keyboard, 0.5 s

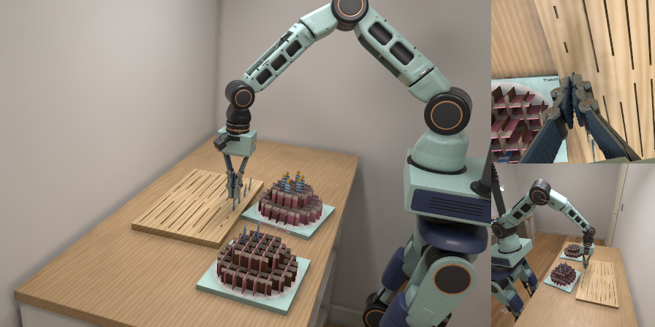R 4 586 1233, 0 100 1, -95 0 30, 1. Base. Camera 669, 2 37 93, 100 -6 0

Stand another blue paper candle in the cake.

> d3 r101 s17 x1
